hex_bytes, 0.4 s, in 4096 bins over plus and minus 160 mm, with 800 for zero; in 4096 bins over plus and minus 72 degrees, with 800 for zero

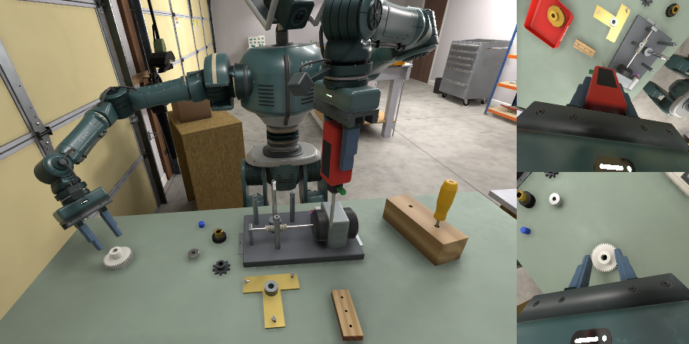R -409 447 494, 44 86 -24, -48 0 -88, 42. L 124 207 406, 0 100 -1, -28 1 96, 42. Base. Camera 526, -3 49 87, 100 6 0

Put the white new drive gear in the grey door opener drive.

8098038268008008009F4800800800800800800B5A800800800
